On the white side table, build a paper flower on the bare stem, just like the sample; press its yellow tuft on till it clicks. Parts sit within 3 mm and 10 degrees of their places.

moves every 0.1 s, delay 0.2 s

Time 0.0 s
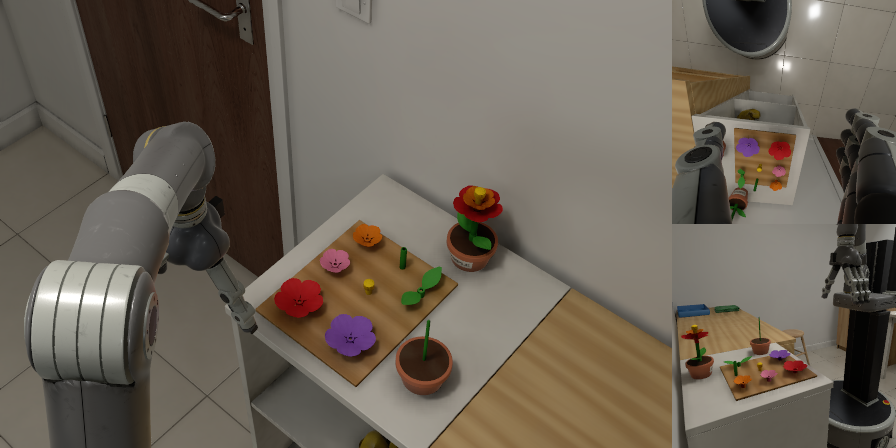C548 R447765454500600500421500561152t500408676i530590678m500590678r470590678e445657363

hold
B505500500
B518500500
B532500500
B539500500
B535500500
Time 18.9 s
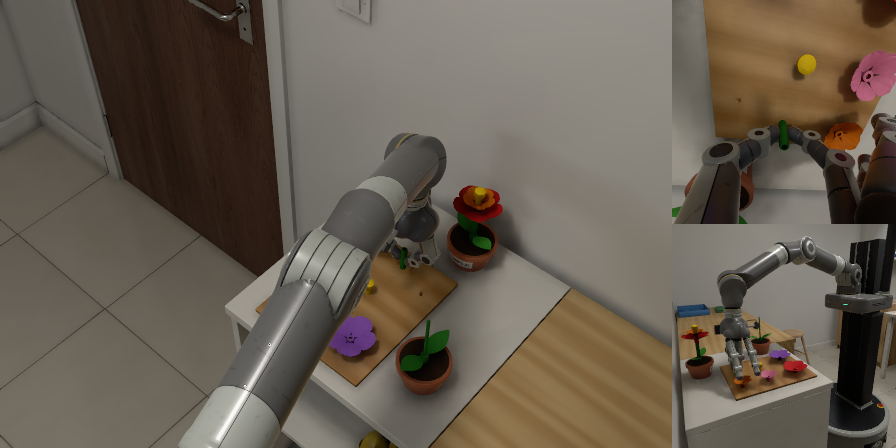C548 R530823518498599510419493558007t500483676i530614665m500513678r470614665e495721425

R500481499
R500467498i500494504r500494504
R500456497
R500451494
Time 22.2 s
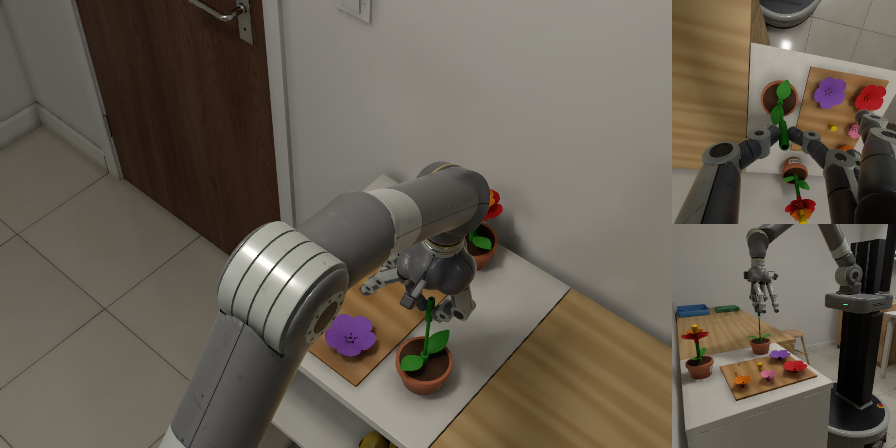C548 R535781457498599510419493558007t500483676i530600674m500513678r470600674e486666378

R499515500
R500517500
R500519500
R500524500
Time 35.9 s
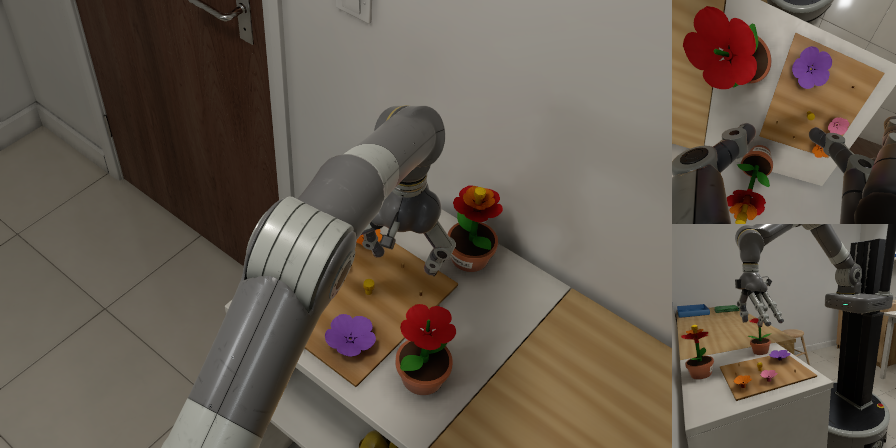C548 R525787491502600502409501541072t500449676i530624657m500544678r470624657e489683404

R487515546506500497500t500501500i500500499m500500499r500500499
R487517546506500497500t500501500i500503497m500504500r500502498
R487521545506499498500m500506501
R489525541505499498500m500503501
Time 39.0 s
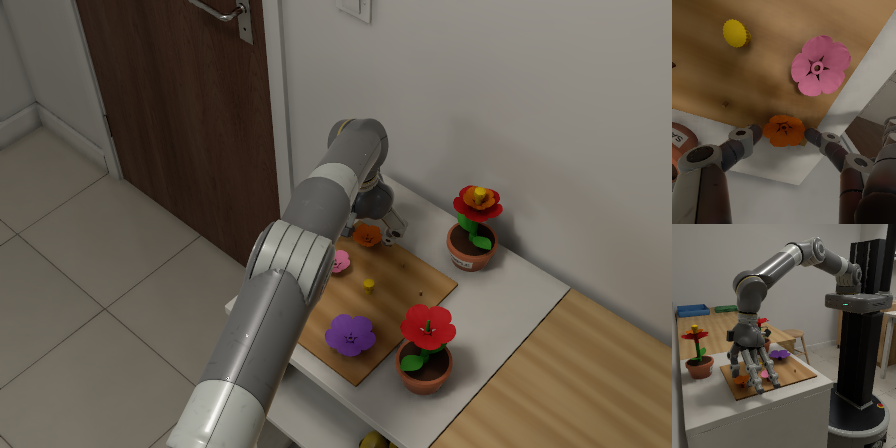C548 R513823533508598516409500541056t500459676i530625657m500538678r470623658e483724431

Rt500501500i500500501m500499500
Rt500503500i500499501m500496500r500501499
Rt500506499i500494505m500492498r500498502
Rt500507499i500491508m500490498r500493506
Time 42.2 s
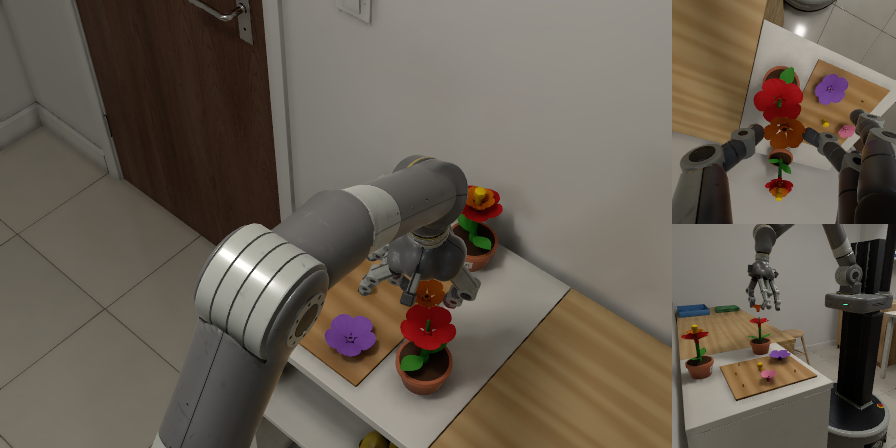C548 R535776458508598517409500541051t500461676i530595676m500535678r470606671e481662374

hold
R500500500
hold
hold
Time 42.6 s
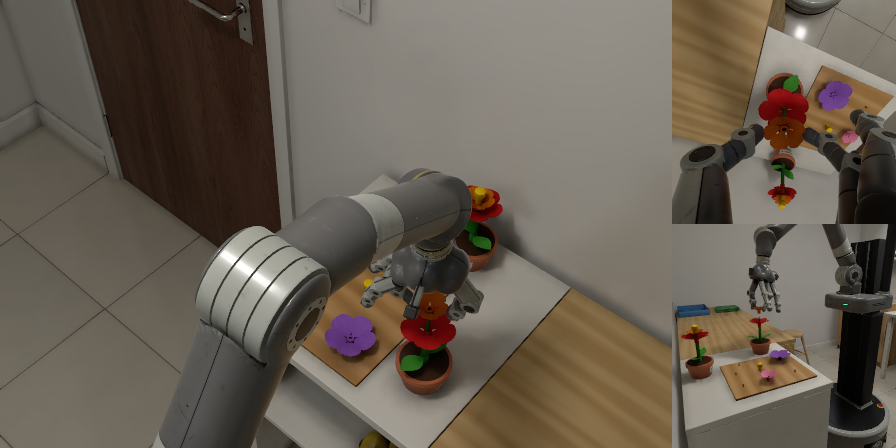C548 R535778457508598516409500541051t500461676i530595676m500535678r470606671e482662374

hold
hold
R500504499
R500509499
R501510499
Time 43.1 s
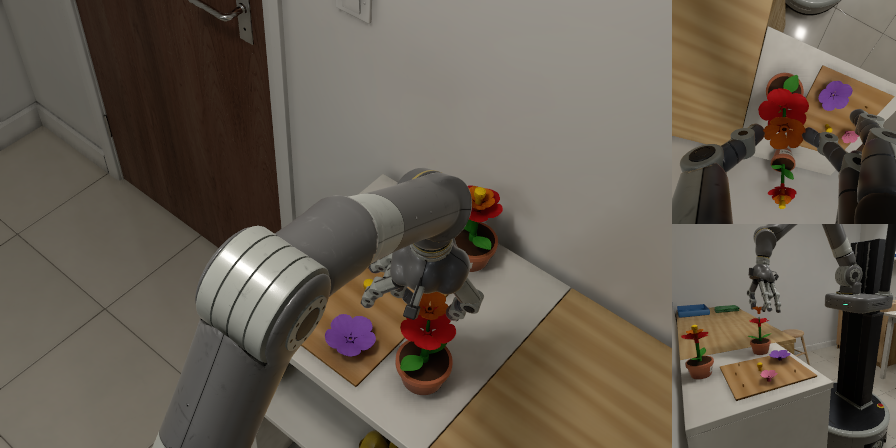C548 R535779457508598516409500541051t500461676i530595676m500535678r470606671e482663374

R500509499
R500508499
R500509500
R500510500
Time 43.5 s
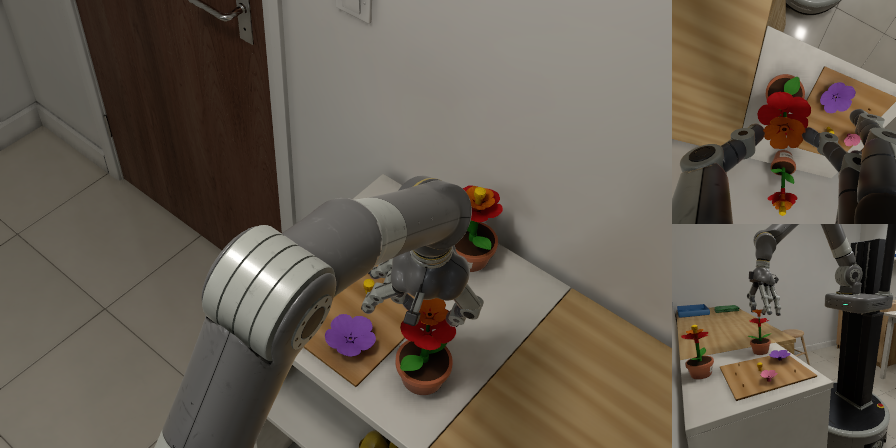C548 R535783457508598516409500541051t500461676i530595676m500535678r470606671e483664375

R500510500
R500509500
R500508500
hold
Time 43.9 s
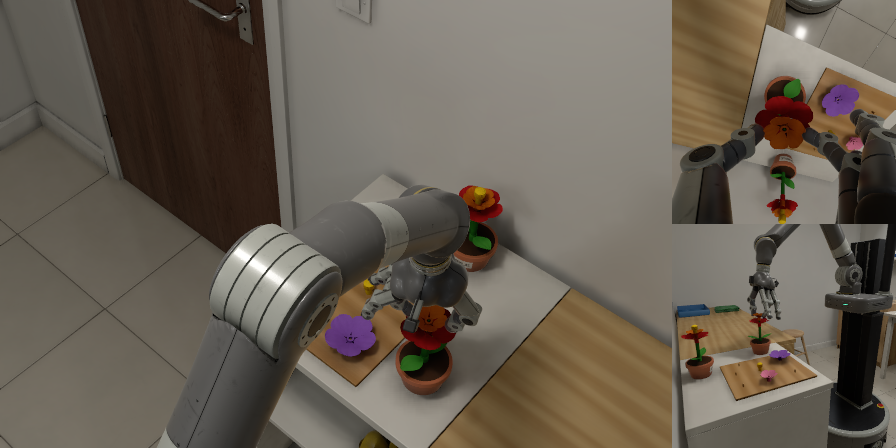C548 R535787457508598516409500541050t500461676i530595676m500535678r470606671e485664376

hold
hold
hold
R500501500t500505499m500493499r500501499
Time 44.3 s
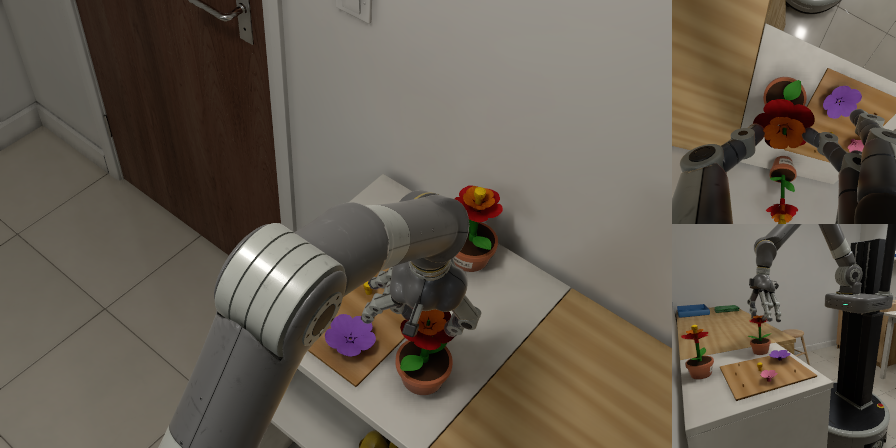C548 R535789457508598516409500541050t500461676i530595676m500535678r470606671e485665377

Rt500502500m500498500
Rt500499500m500501500r500501500
Rt500498500m500502500
Rt500496500m500503500
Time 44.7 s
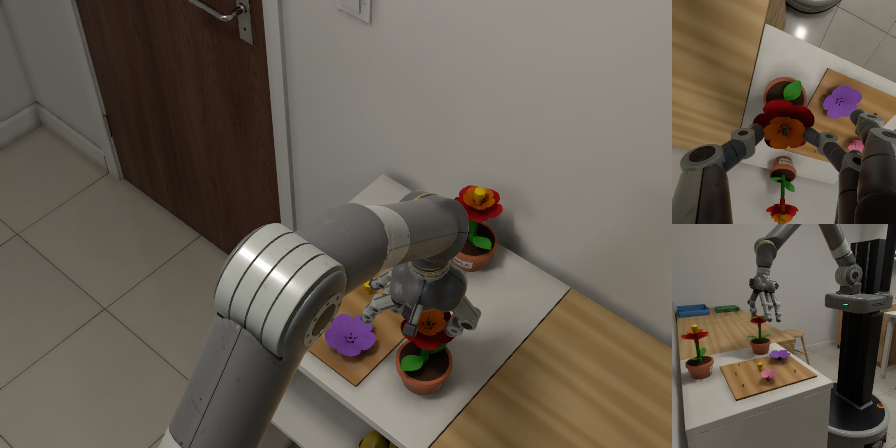C548 R535789457508598516409500541051t500461676i530595676m500536678r470604673e485665377

Rt500495500m500504500
Ri500514493m500505500r500510493
Ri500517491r500514490
R500499500t500504500i500527482m500496500r500517487
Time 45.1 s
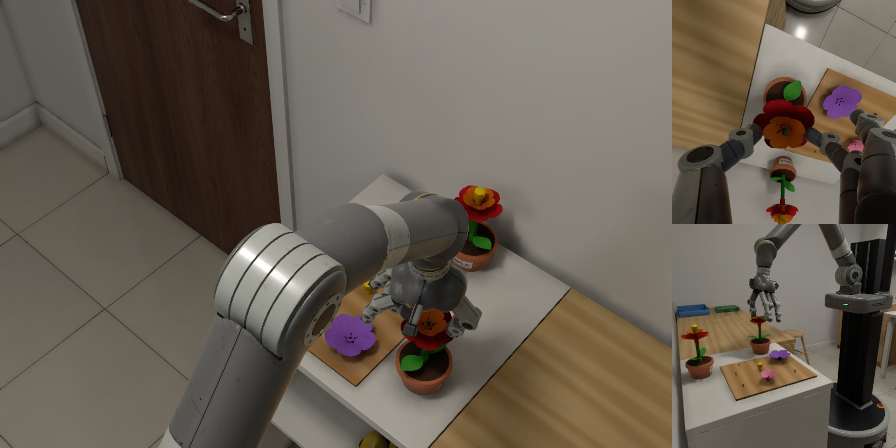C548 R535789457508598516409500541058t500458676i530595676m500539678r470606671e485665377

R499490502t500512500m500488500
R496481508t500512500m500488500
R489481523t500512500m500489500
R482488539t500503499i500501500m500496499r500501499
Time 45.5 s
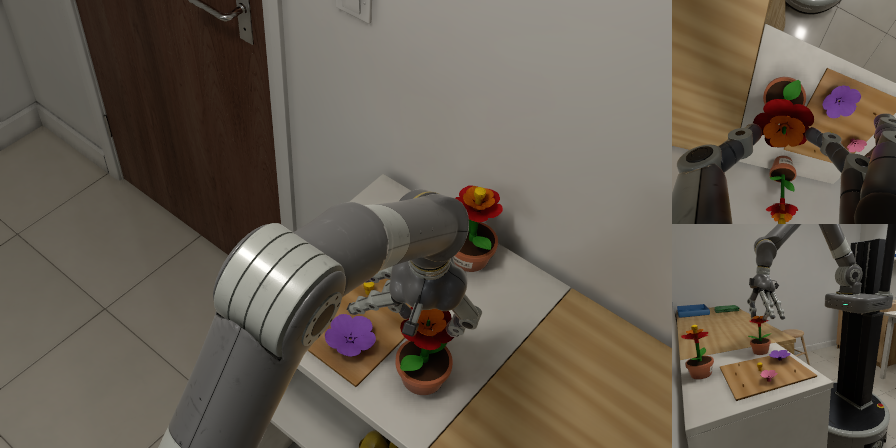C548 R535787457508598516409500541054t500460676i530621660m500537678r470622659e485665377

R478495549499498501500t500502500i500501500m500498500r500501499
R477498550499496501500t500502500m500497500
R477500550497492501500t500505499i500498502m500493498r500499500
R477501550496488501500t500501500i500501499m500499500r500502498e502525538
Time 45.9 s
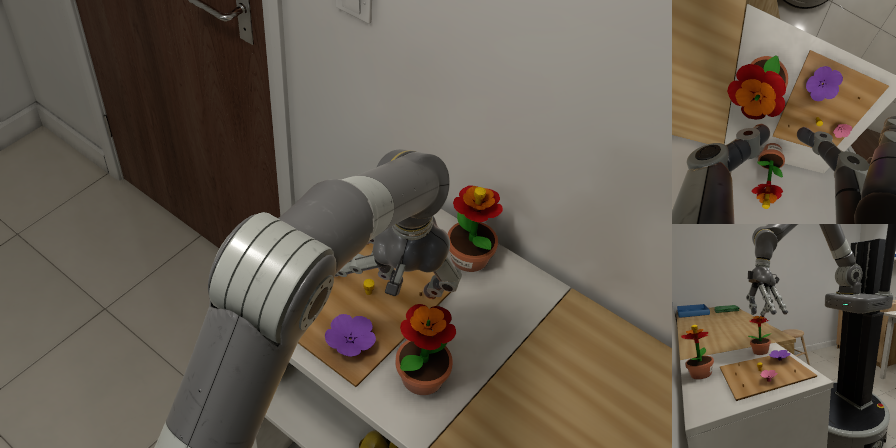C548 R526781475506599515408500539036t500469676i530624657m500528678r470623659e484669387

R478506550495486502500t500503499i500498501m500496499r500502498e503530541
R480513546494485502500t500500501i500500499m500502501r500505495
R487529531495485501500t500502500i500502498m500498500r500504497
R493546516495486501500t500500501i500503497m500503501r500505496
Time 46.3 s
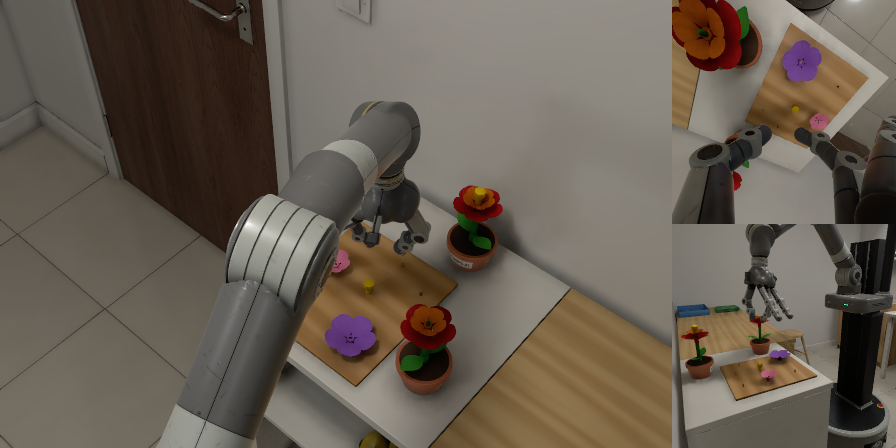C548 R517782494502600509403500524030t500471675i530622659m500524677r470620661e485678400

R498550505496489500500m500502501
R500548501498492500500
R500536500i500506495
R501522499
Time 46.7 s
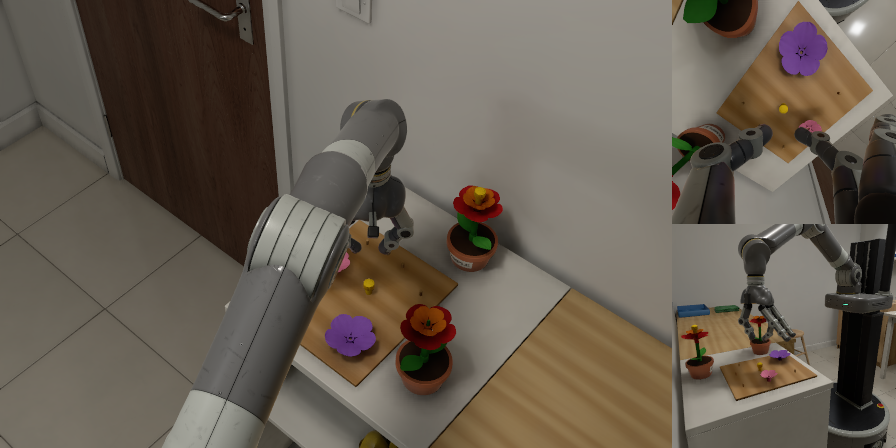C548 R513799503500600501400500504030t500472676i530619662m500525678r470624658e488694414

R500510499i500505496
Ri500503497
R500500500500499500500
hold
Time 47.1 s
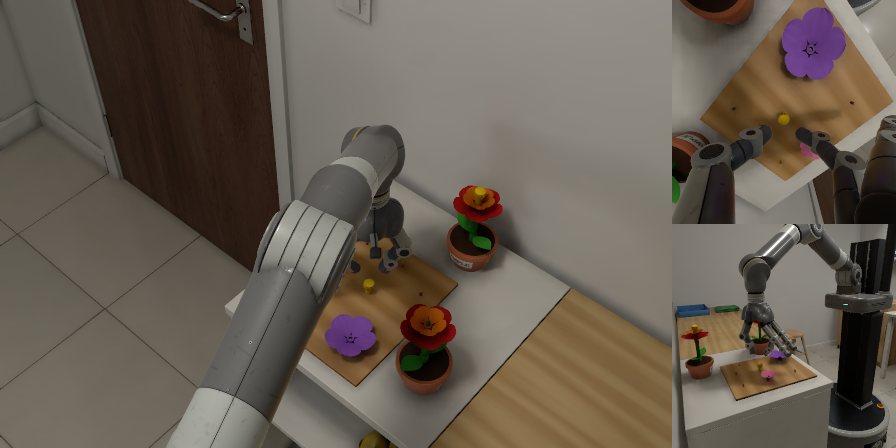C548 R513811503500600500400500500031t500472676i530623658m500526678r470623658e490699417

hold
hold
hold
R501507500t500502499m500497499r500501499
R501515500t500506498i500496503m500491497r500499500
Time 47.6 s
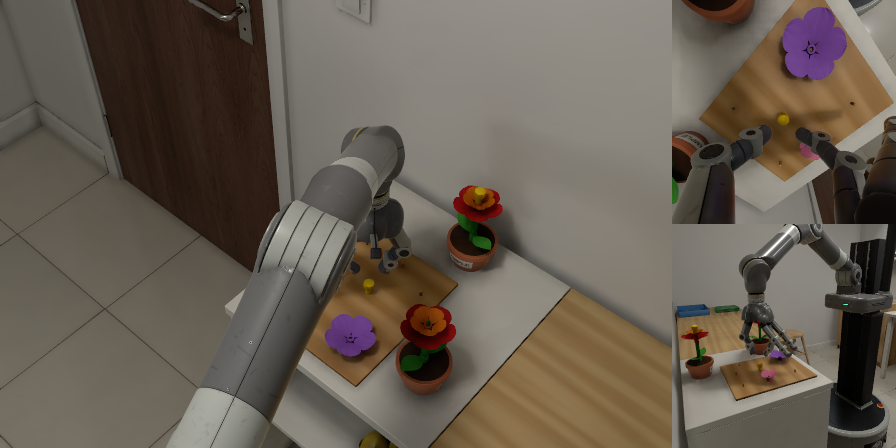C548 R513811503500600500400500499031t500472676i530625657m500526678r470623658e490699417

R500521500500501499500t500503499i500499501m500496499r500501499
R500523500t500507498i500496504m500491497r500499500
R500520500t500500501i500502499m500500501r500504496
R500513500t500504499i500497503m500495499r500502498
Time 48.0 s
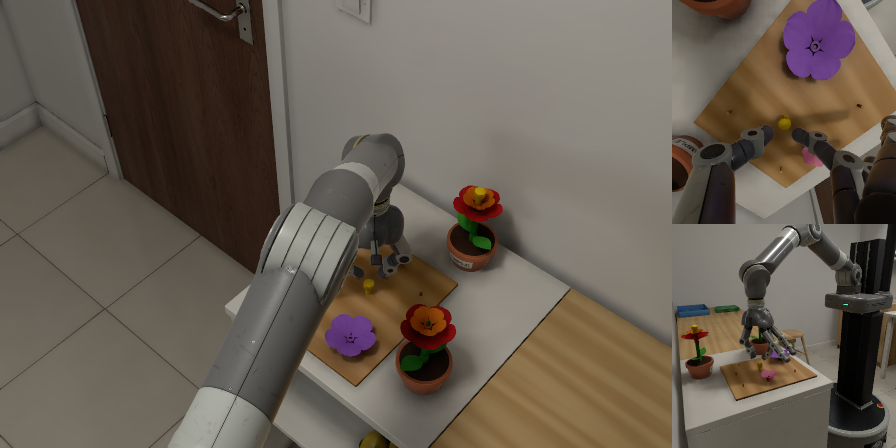C548 R513817503500600500400500500022t500475675i530623658m500520676r470620661e490702418

R500506500t500497501i500502498m500506502r500505496
Rt500497501m500506502
Rm500507502
Rt500502501m500498501r500504496
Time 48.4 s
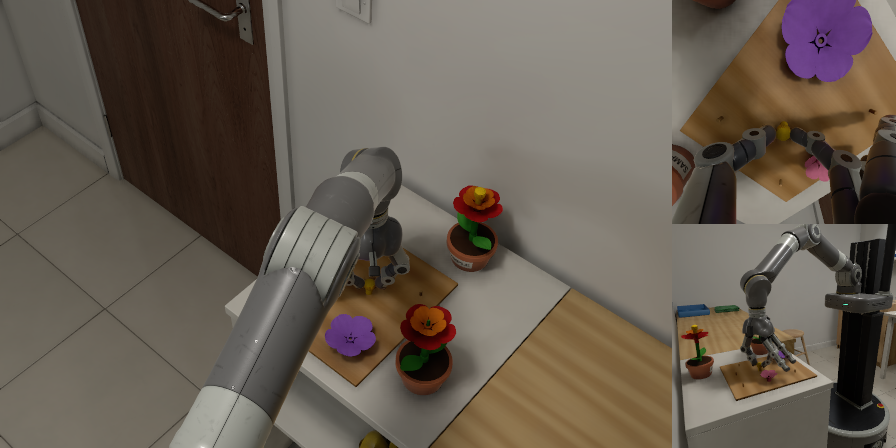C548 R513823503500600500400500500018t500477675i530621660m500518677r470619662e491705420

R500500499t500504500m500495500
Rt500505500m500494500r500502498
Rt500505500m500494500
Rt500505500m500498500
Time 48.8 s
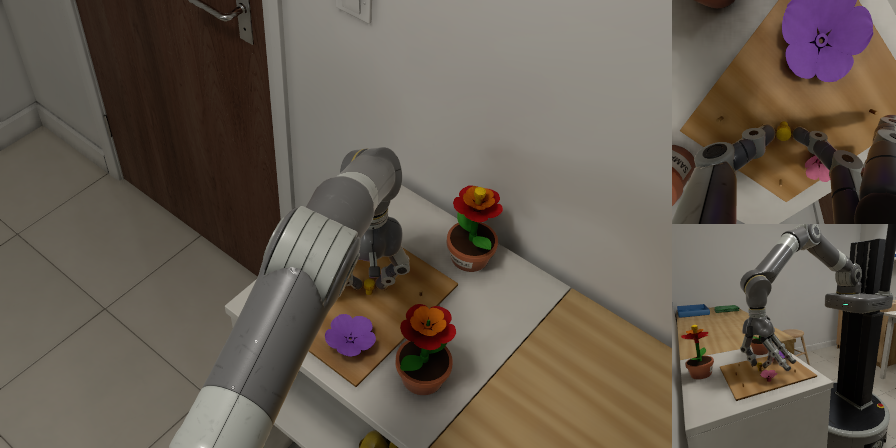C548 R513823503500600500400500500021t500477676i530622660m500521678r470622660e491705420

Rt500507497i500501499m500487495r500502498
Rt500515493i500498502m500474487r500498501
Rt500522489i500494505m500464480r500494505
Ri500492506m500465482r500493505
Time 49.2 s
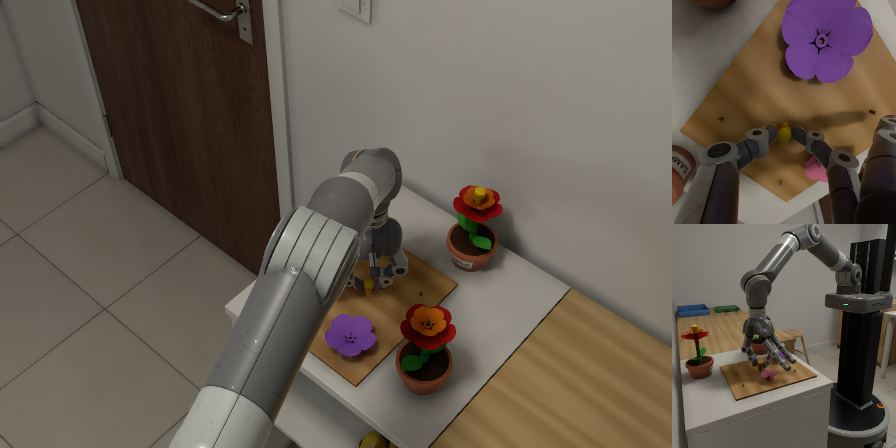C548 R513823503500600500400500500015t500480676i530622660m500519679r470621660e491705420

Ri500491506m500465482r500495504
Ri500493505r500496503
Ri500492505r500499501
Ri500492505
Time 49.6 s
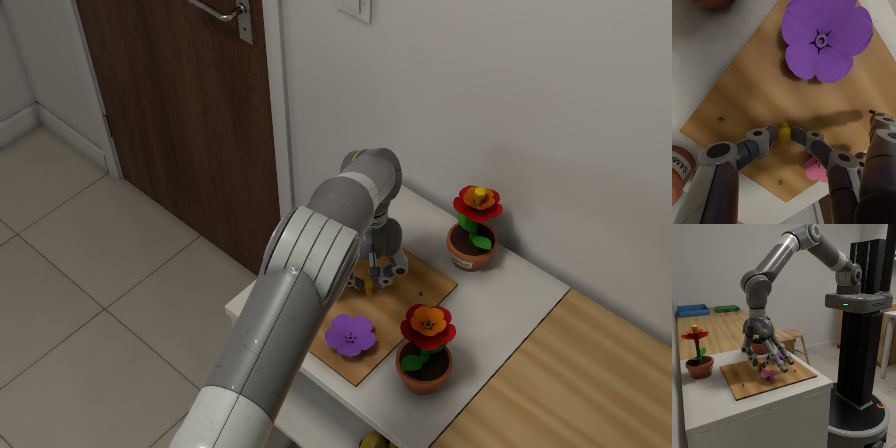C548 R513823503500600500400500500013t500481675i530613667m500517678r470610669e491705420

R500498500
R500490500i500494503r500499500
R500480500
R501466499i500496502r500498501
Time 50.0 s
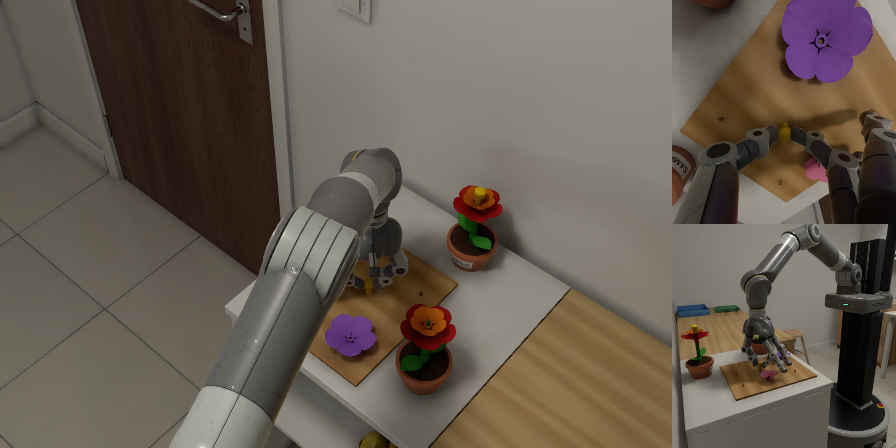C548 R513823503500600500400500500013t500481675i530604672m500517678r470609670e491705420

R501455498i500495502r500494503
R502449495
R504449491i500496501r500494503
R507451486i500498501r500494503
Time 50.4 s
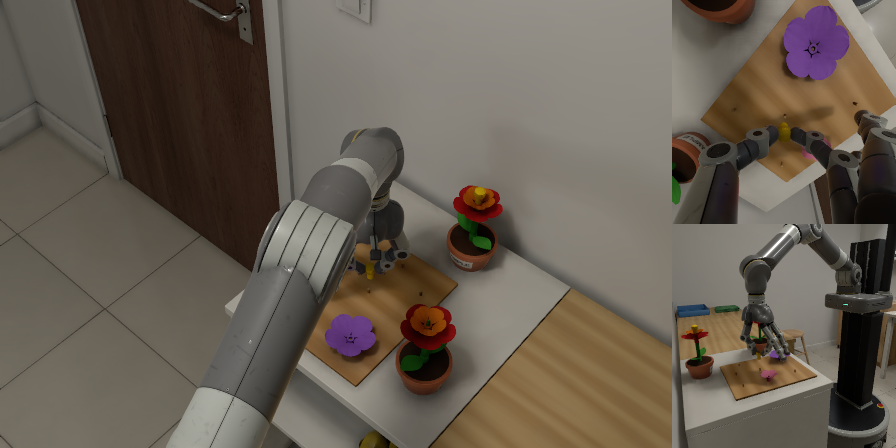C548 R513809503501600500400501500013t500481675i530599675m500517678r470605671e489697416

R509453480
R512458473
R515463467r500497501
R519471461
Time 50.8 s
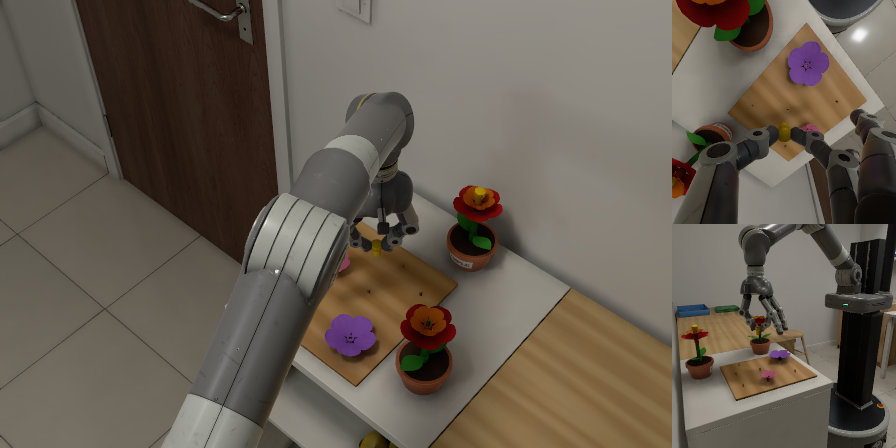C548 R517784495501600501400501500013t500481675i530595676m500517678r470598675e487682404

R521479457
R522487454
R522494453
R520500455
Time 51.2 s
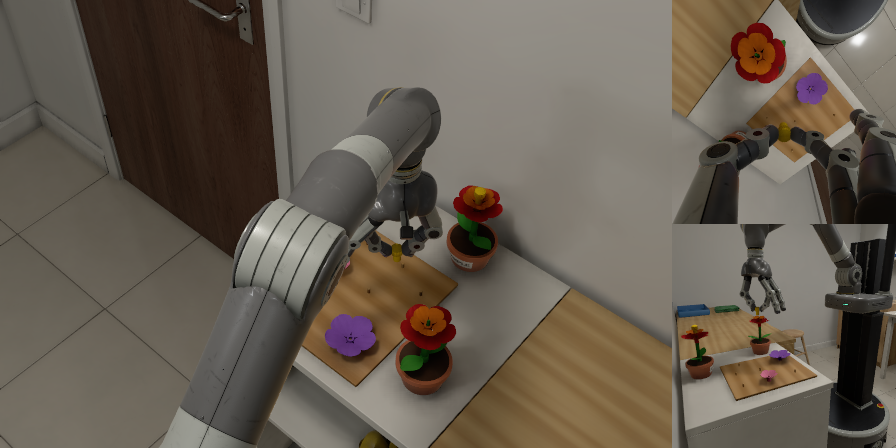C548 R524773480501600501400501500013t500481675i530595676m500517678r470595676e487674393

R518505461
R513509474
R507510486
R502507495
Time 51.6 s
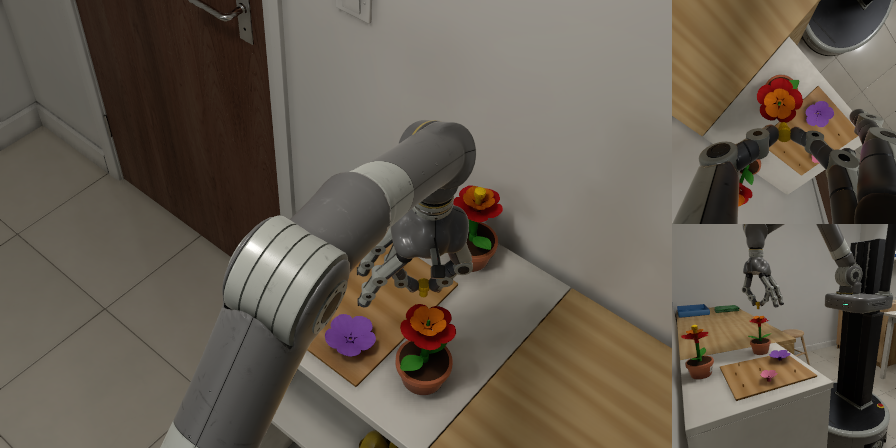C548 R533773461501600501400501500013t500481675i530595676m500517678r470595676e487667381

hold
hold
hold
hold
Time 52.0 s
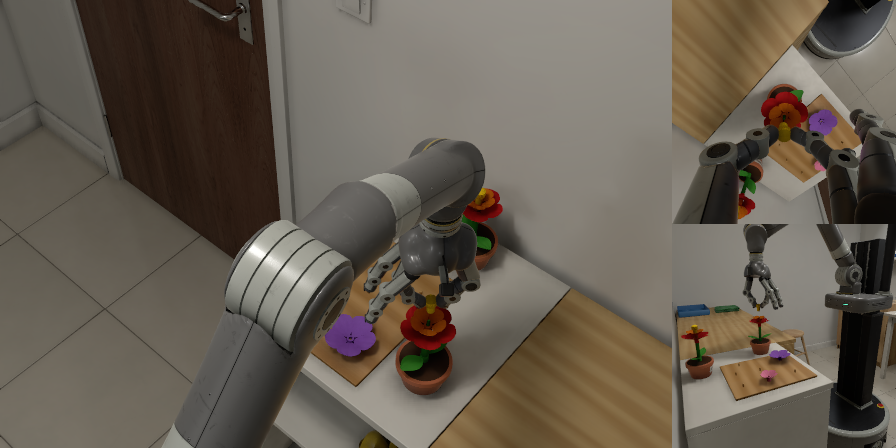C548 R535776457500600500400500500013t500481675i530595676m500517678r470595676e487667380

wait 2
R500505499
R500511499
R500513499
R500513499
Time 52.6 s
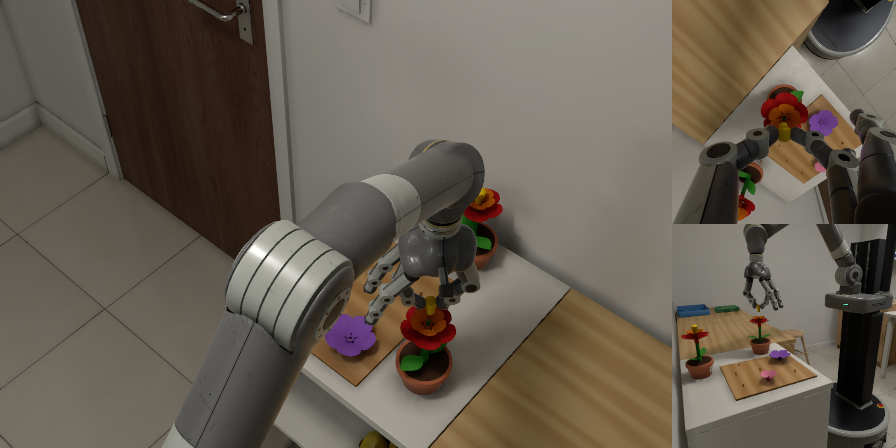C548 R535778457500600500400500500013t500481675i530595676m500517678r470595676e488668380

R499511500
R500508500501500501500
R500506500
R501506500
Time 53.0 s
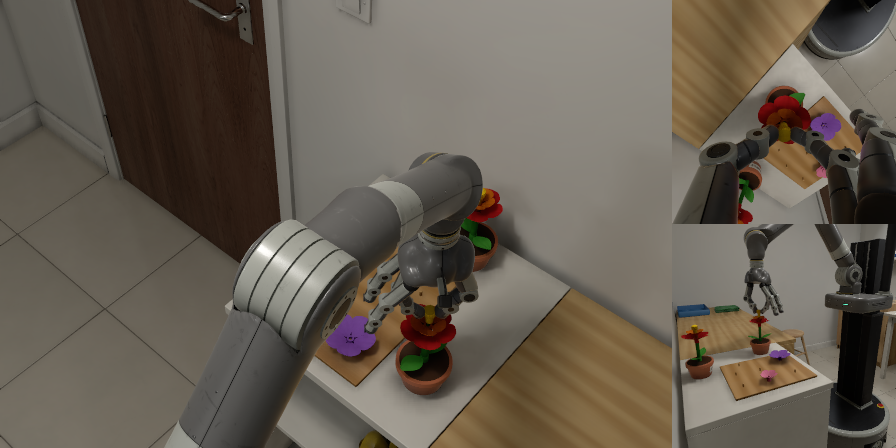C548 R535782457500600500400500500013t500481675i530595676m500517678r470595676e489669381

R501504500
hold
hold
hold
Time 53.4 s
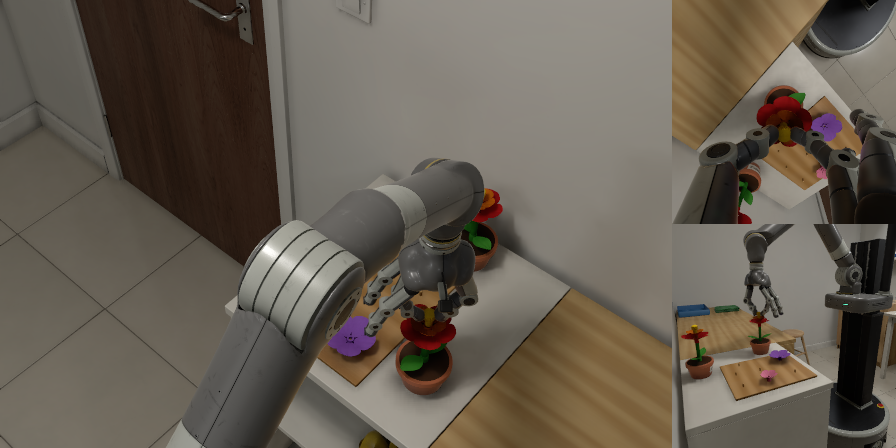C548 R535785457499600501400499500013t500481675i530595676m500517678r470595676e490669382

R500500500
R500501500
R500503500
R500505500
R500505499
